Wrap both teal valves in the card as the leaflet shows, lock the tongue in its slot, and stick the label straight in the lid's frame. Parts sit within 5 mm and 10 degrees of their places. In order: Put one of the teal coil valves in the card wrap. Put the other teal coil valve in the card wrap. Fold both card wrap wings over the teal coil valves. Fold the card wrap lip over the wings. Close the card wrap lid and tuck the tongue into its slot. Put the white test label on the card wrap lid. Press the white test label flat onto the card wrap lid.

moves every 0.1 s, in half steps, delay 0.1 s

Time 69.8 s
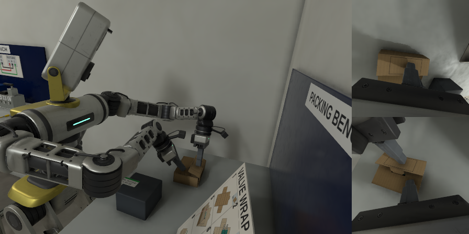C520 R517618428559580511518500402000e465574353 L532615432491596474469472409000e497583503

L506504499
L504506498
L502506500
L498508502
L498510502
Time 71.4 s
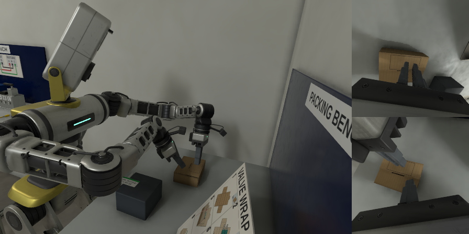C520 R516610423557581511519500402000e463569345 L530611433494597476462476411022e498581503

R472448418500490504500 L490458497508530483507
R473456426500492504500 L492462497508526485500e506470499
R477464439500494502500 L492472499505518489500e503466504
R485476460500496502500 L496484500503510492500e502478504
R492488481
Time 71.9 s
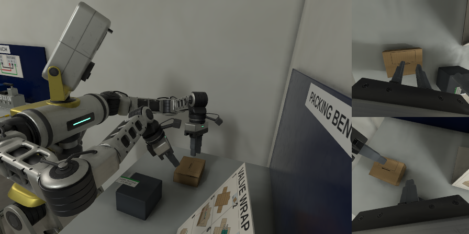C520 R509598405555582515526500403000e456565329 L528602432503598483441488420030e499575503

R499496494498498502500
R500500498
R500500500500500500500
hold
B498500501
B490500503
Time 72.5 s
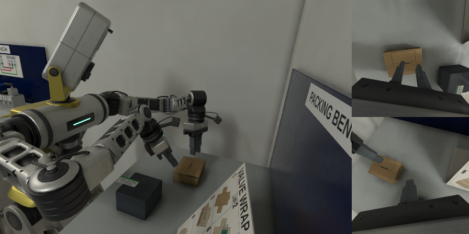C520 R508596402554583515527500404000e455564327 L528601432504599483440489421030e499574503

B475500507
B461500511
B456499513
R498500500 B460499512
B473500508
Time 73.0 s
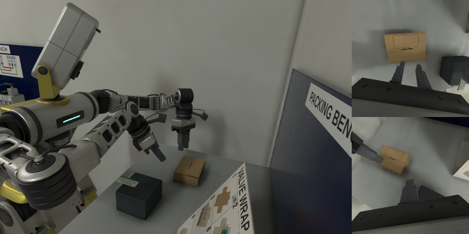C520 R495596411553583517530500405000e444564334 L514601441504599483442489419030e483574511

hold
hold
hold
hold
hold
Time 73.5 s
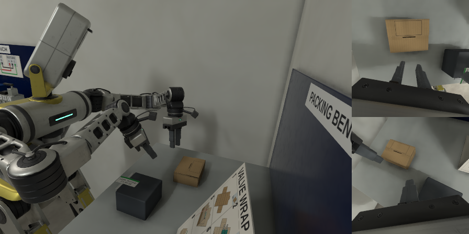C520 R489597414553583517531500405000e439564337 L508601445504599484443489418030e476574514

hold
R499500492 L495500495502504498500
R494498479 L485500488503510494500
R489496458500498500500 L473500477505518489500
R483496440500498502500 L463500469508524485500
